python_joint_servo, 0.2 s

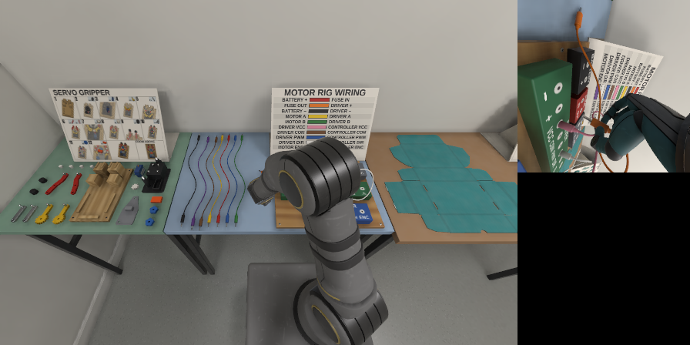R joints -33 27 -4 127 -93 64 87, 454 -2 117, 6 -86 -50, 99 1 10, 1, tips 16 29 90, 16 48 91, 5 38 52. Torso joints 558. Base. Head 0 52. Camera 15 159 703, 62 0 -79, 0 -100 0
arm.servo_j([-0.572, 0.476, -0.075, 2.219, -1.631, 1.121, 1.515])
arm.gripper.move(0.001)
arm.move_thumb(0.016, 0.029, 0.090)
arm.move_index(0.016, 0.048, 0.091)
arm.move_middle(0.005, 0.038, 0.052)
torso.move(0.558)
base.move(0.000, 0.000, 0.000)
head.move(-0.001, 0.907)

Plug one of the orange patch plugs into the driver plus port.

arm.servo_j([-0.573, 0.474, -0.074, 2.220, -1.630, 1.121, 1.513])
arm.gripper.move(0.000)
arm.move_thumb(0.016, 0.037, 0.086)
arm.move_index(0.017, 0.040, 0.087)
